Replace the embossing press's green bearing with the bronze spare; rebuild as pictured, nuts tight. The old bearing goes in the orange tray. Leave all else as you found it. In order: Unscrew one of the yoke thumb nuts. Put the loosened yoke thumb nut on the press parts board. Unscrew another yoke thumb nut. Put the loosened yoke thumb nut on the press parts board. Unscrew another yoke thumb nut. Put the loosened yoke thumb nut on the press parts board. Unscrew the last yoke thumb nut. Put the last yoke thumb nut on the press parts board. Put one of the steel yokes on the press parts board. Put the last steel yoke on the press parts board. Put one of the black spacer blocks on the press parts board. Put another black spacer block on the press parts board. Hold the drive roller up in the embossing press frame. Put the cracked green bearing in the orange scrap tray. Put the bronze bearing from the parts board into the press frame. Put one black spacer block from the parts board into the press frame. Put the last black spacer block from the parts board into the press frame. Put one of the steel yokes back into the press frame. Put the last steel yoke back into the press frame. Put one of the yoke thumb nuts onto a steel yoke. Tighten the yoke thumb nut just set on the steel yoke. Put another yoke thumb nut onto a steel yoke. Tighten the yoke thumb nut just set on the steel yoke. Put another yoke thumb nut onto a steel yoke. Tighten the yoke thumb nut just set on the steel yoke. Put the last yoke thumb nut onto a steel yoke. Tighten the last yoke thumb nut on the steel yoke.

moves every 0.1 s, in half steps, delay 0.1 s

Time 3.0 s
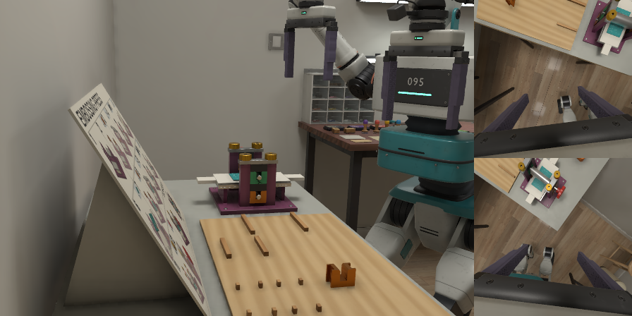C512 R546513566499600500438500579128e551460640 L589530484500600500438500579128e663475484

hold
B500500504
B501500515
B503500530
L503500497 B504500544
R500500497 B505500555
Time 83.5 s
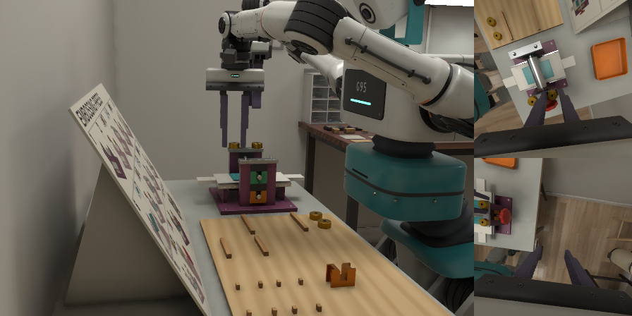C512 R512534584500600500480500598060e551492643 L499550523500600500400500509031e532486455

L500502500500616500500
L500500500500618500500
L500500500500618500500
L500500500500616500500
L502500501500616500500
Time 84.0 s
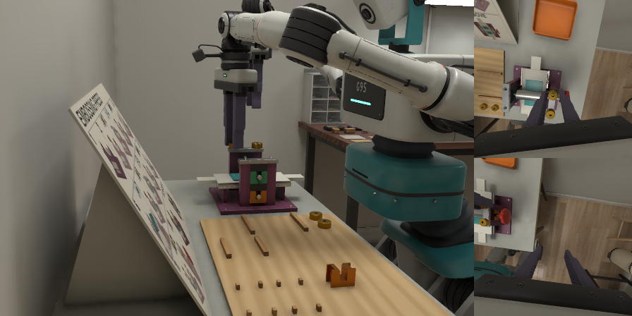C512 R512534584500600500480500598060e551492643 L499550523500600500465500594031e530491455

L500500500499618502500
L500502500499618502500
L500500500500608500469
L500500500500566500500e499500502
L500500500500524500500
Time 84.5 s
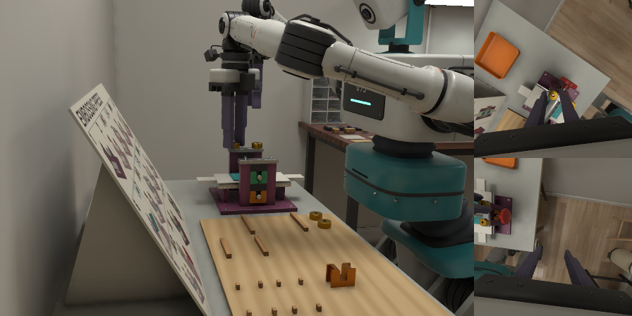C512 R512534584500600500480500598060e551492643 L499550523500600501568500574031e528496455

L500500500
L500500500498490499500
L500500500498448499500
L500500500500406500500
L500500500499386502500
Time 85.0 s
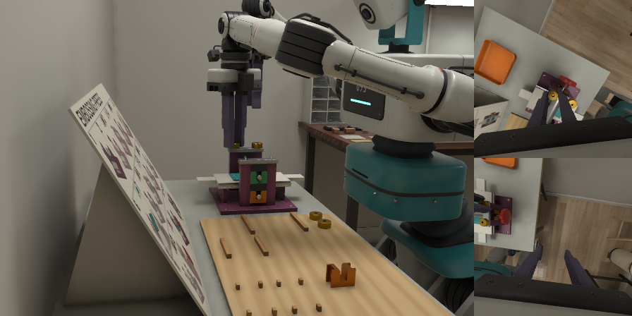C512 R512534584500600500480500598060e551492643 L499550523501600500563500578023e529495455

L500500500500384500500
L500500500500384500500
L500500500500382500500
L500500500500382500500e508478503
L499500502500382500500
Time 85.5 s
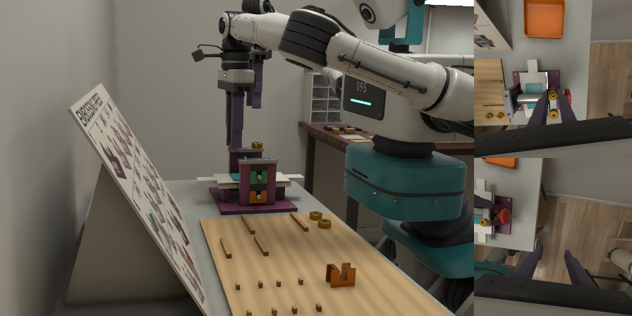C512 R512534584500600500480500598060e551492643 L499550523500600500458500591023e530491455

L499500502500384500500
L499500502500384500500
L499500502500382500500
L499500502500382500500e511476506
L499500502500384500500
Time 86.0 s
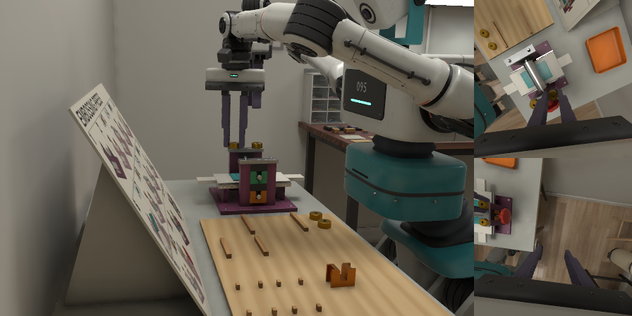C512 R512534584500600500480500598060e551492643 L499550523500600500400500502023e532486455

L499500502500384500500
L497500501500382500500
L497500501500382500500e515472511
L497500501500382500500
L497500501499382502500
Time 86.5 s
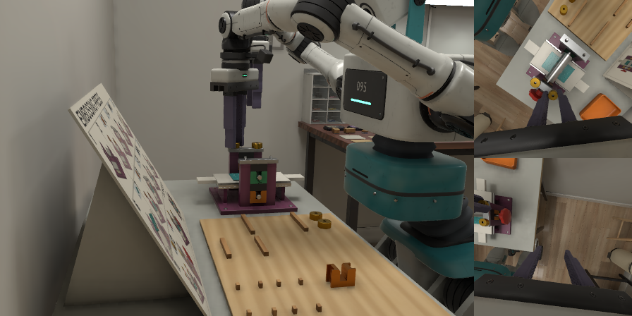C512 R512534584500600500480500598060e551492643 L500550523501600500455500411023e536479458

L497500501499384502500
L497500501499384502500
L497500501500382500500e523472520
L498500499500382500500
L498500499497384501500
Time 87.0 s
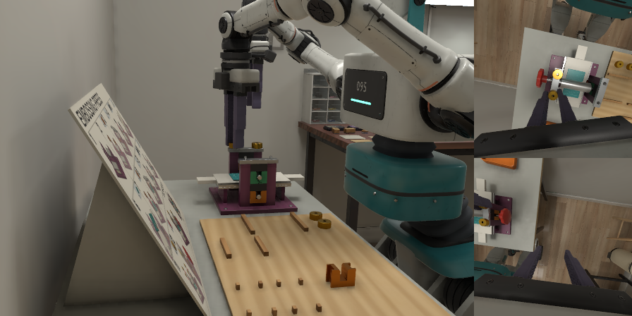C512 R512534584500600500480500598060e551492643 L499550523501600501562500421023e541472461

L498500499497392501510
L498500499500432500508
L498500499500476500500
hold
hold
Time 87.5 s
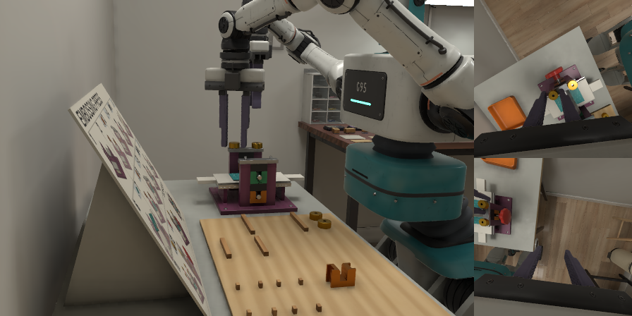C512 R512534584500600500480500598060e551492643 L499550523500600501599500485033e545467465

hold
hold
hold
L500500500500550500500
L500500500500600500500
L501502498500616500500
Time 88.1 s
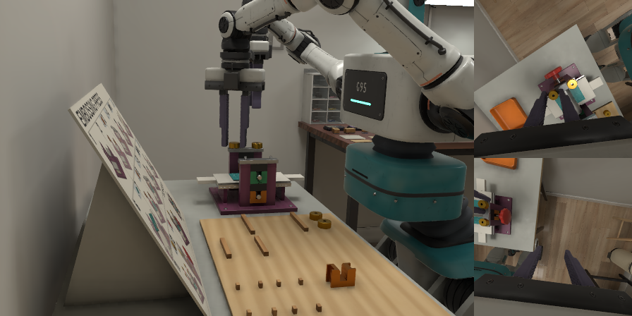C512 R512534584500600500480500598060e551492643 L499550523500600500595500470031e544468464

L500500500500618500500
L500500500500618500500
L500500500500616500500e484520486
L500500500500616500500
L500500500500618500500
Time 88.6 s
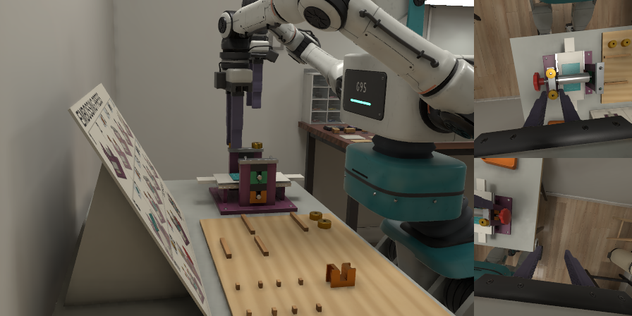C512 R512534584500600500480500598060e551492643 L499550523500600500514500401031e538475459

L500502500500616500500
L500500500500616500500
L500500500500618500500
L500500500500618500500e492520493
L500502500500616500500
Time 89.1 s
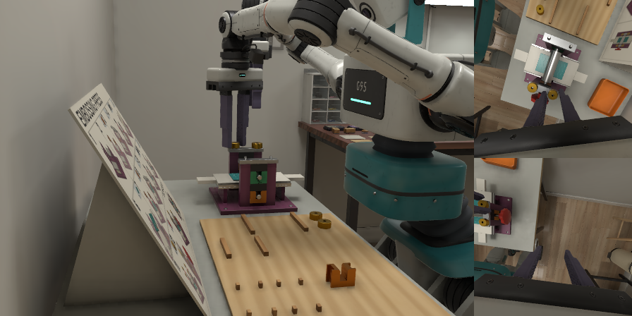C512 R512534584500600500480500598060e551492643 L499550523500600500416500445031e534482456

L500500500500616500500
L500500500500616500500
L500500500500618500500
L500500500500618500500
L500500500500616500500e494514500
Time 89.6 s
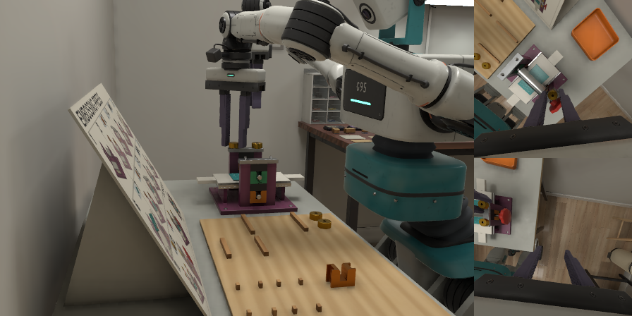C512 R512534584500600500480500598060e551492643 L499550523500600500414500552031e531488455

L500502500498616499500
L500500500500618500500
L500500500500618500500
L500500500500616500500
L500502500500616500500
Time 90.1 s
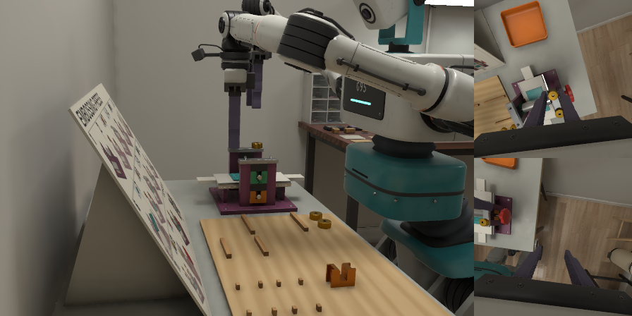C512 R512534584500600500480500598060e551492643 L499550523500600501510499600031e529493455

L500500500500610500469
L500500500499568502500
hold
L500500500498502499500
hold
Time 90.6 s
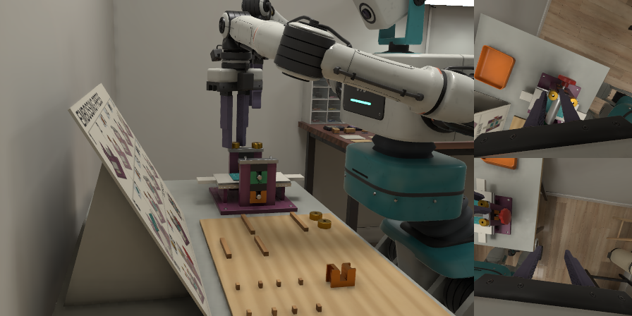C512 R512534584500600500480500598060e551492643 L499550523500600500575500566031e528496455

L500500500500500500500
L500500500500492500500
L500500500500450500500e504486499
L500500500500406500500
L500500500500386500500
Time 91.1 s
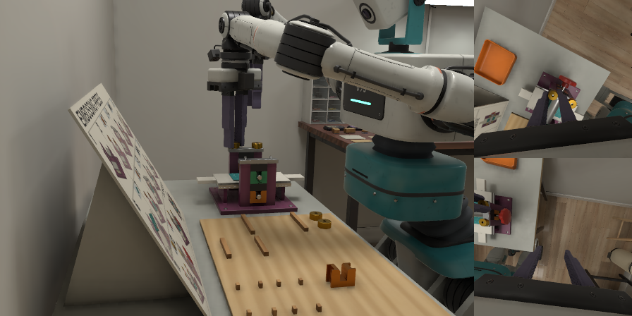C512 R512534584500600500480500598060e551492643 L499550523500600500563500578023e529495455

L500500500500384500500
L500500500500384500500
L500500500500382500500
L500500500500382500500
L499500502500382500500
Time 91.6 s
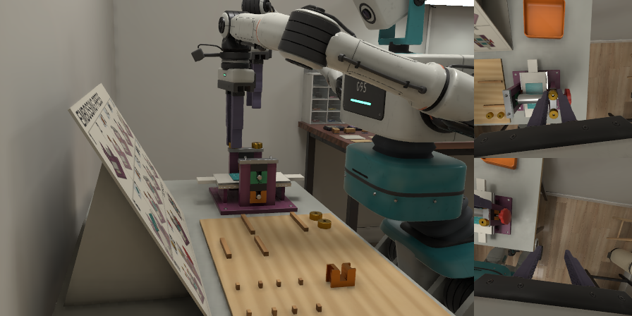C512 R512534584500600500480500598060e551492643 L499550523500600500458500591023e530491455

L499500502500382500500e509476503
L499500502500384500500
L499500502500384500500
L499500502500382500500
L499500502500382500500
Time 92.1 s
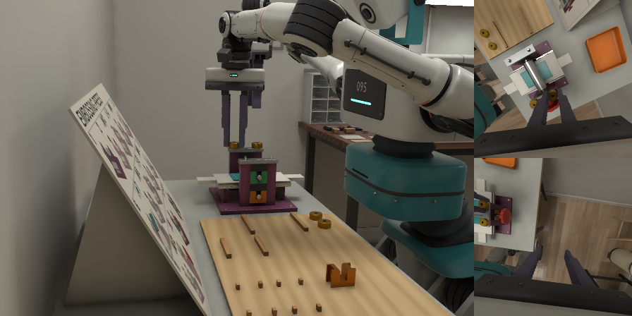C512 R512534584500600500480500598060e551492643 L499550523500600500400500502023e532485455

L499500502500384500500e514472509
L497500501500384500500
L497500501500382500500
L497500501500382500500
L497500501500384500500
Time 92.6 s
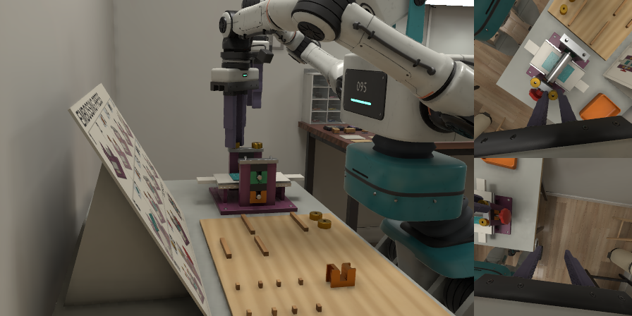C512 R512534584500600500480500598060e551492643 L499550523500600500456500410023e536479457

L497500501500384500500
L497500501500382500500
L497500501500382500500e521470520
L498500499500382500500
L498500499500382500500
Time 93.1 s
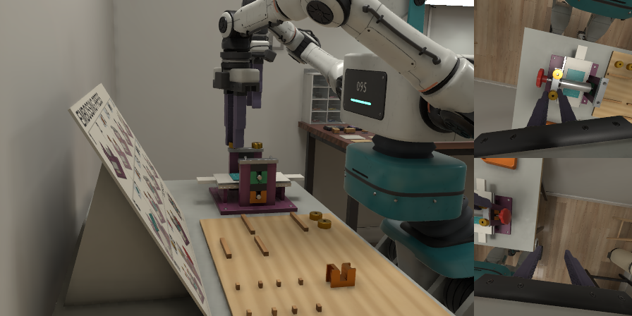C512 R512534584500600500480500598060e551492643 L499550523500600500562500421023e540472461

L498500499498392499510
L498500499498434499508
L498500499499476502500
hold
hold
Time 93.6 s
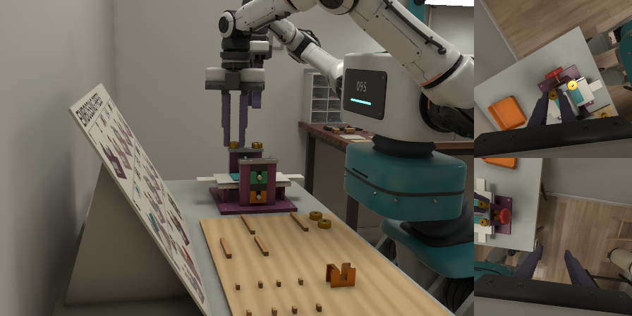C512 R512534584500600500480500598060e551492643 L499550523500600500599500485029e544467465

hold
hold
hold
L500500500498552499500
L500500500498602499500
L500500500501616498500
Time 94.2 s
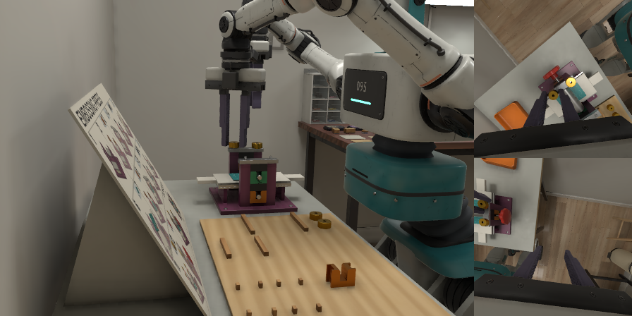C512 R512534584500600500480500598060e551492643 L499550523500600499591500459031e543468464

L500500500501616498500
L500500500500616500500
L500500500502616501500e486520485
L500500500502616501500
L500500500500618500500
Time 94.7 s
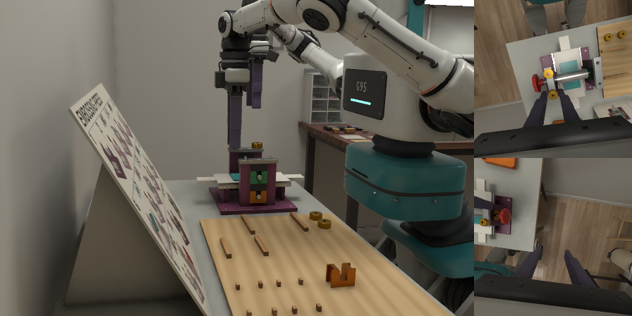C512 R512534584500600500480500598060e551492643 L499550523500600500503500400031e538475459

L500500500500618500500
L500500500500616500500
L500500500500616500500
L500500500500618500500
L500500500500618500500e491518495
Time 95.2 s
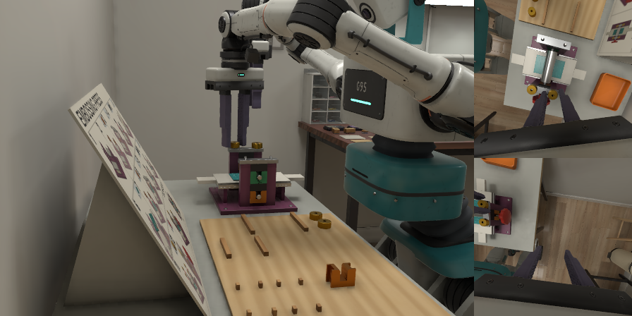C512 R512534584500600500480500598060e551492643 L499550523500600500411500455031e534483456

L500502500500616500500
L500502500500616500500
L500500500500616500500
L502500501500618500500
L500500500500618500500
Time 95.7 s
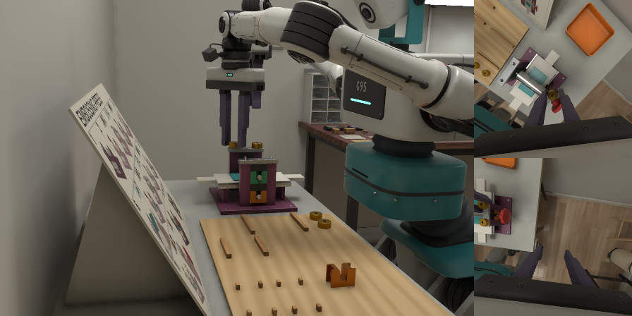C512 R512534584500600500480500598060e551492643 L499550523500600500420500561031e531489455

L500500500500616500500
L500500500500616500500e497508501
L500500500500618500500
L500500500500618500500
L500500500500616500500
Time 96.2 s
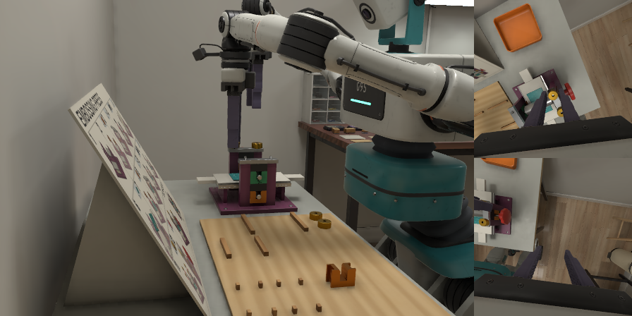C512 R512534584500600500480500598060e551492643 L499550523500600501521499598031e529493455

L500500500499608502469
L500500500499568502500
hold
hold
L500502500498500499500
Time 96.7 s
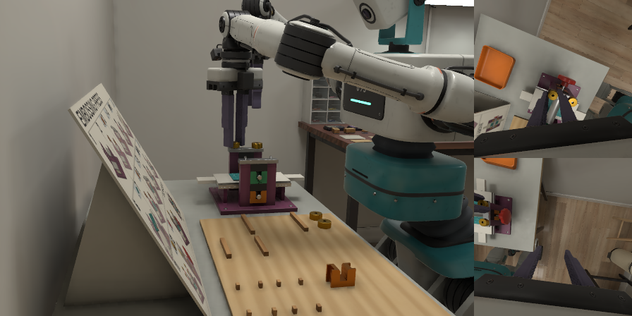C512 R512534584500600500480500598060e551492643 L499550523500600501575500566024e528496455

hold
L500502500500492500500
L500500500500450500500
L500500500500406500500
L500500500500386500500
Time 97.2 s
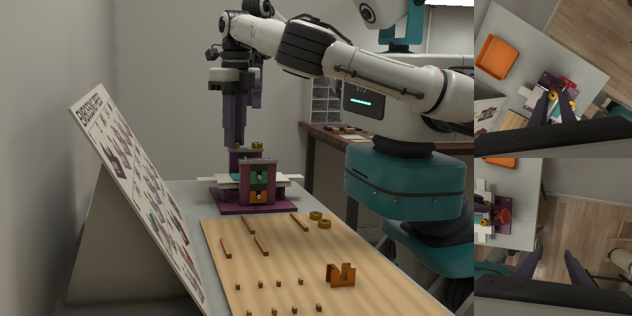C512 R512534584500600500480500598060e551492643 L499550523500600500555500584023e529495455

L500500500500382500500
L500500500500382500500e506480500
L500500500500384500500
L500500500500384500500
L499500502500382500500
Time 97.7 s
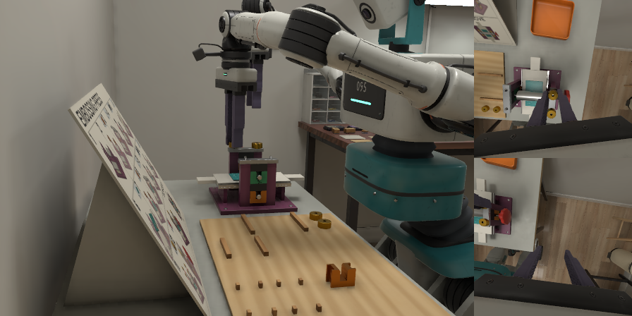C512 R512534584500600500480500598060e551492643 L499550523500600500449500586023e530491455

L499500502500382500500
L499500502500384500500e509476505
L499500502500384500500
L499500502500382500500
L499500502500382500500
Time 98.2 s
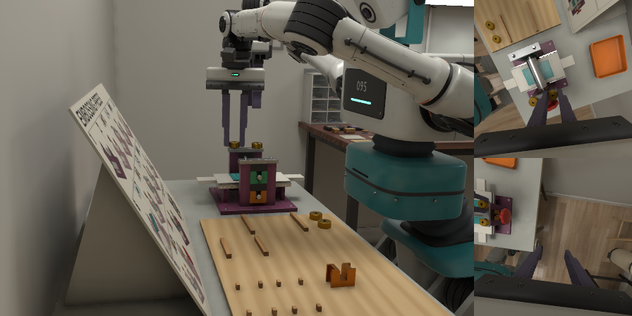C512 R512534584500600500480500598060e551492643 L499550523500600500400500491023e532485455

L499500502500384500500
L499500502500384500500e514474509
L497500501500382500500
L497500501500382500500
L497500501500382500500
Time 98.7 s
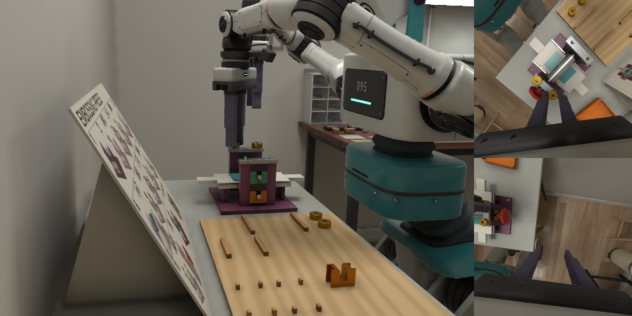C512 R512534584500600500480500598060e551492643 L499550523500600500466500406023e535479457

L497500501500382500500
L497500501500384500500e520472515
L497500501500384500500
L498500499499382502500
L498500499499382502500
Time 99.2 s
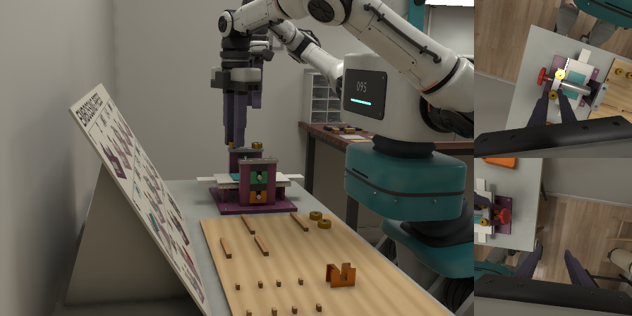C512 R512534584500600500480500598060e551492643 L499550523500600500570500429023e540472461

L498500499500392500510
L498500499500434500507
L498500499497476501500
hold
L500500500500502500500
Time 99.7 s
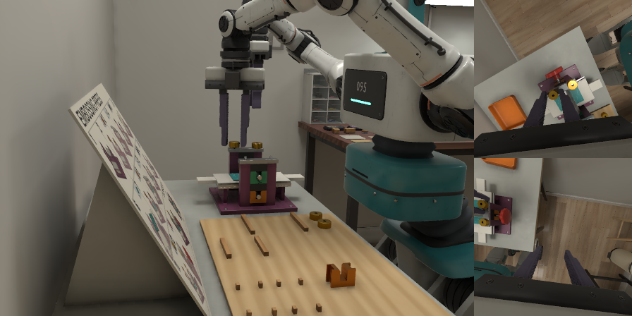C512 R512534584500600500480500598060e551492643 L499550523500600500599500485034e544468464

hold
hold
hold
L500502500500548500500
L500502500500596500500
